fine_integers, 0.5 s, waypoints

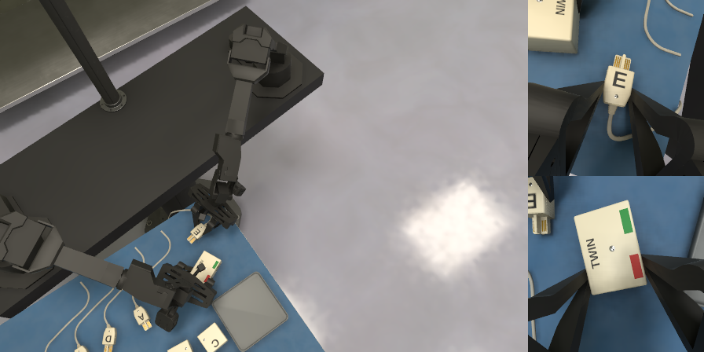R 455 -129 15, -15 40 -91, 94 35 -1, 54. L 350 -47 13, 6 -60 -80, -99 -12 1, 29. Camera 744 -120 1127, -33 25 -91, 65 76 -2
45548,-12940,1479,-15752,-22639,-3437,5418,34970,-4663,1335,19699,-17407,6500,2884

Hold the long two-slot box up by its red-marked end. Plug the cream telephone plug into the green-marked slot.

41016,-15160,7073,-10247,-25083,-2097,4434,34678,-2132,6089,18541,-18529,5889,1924
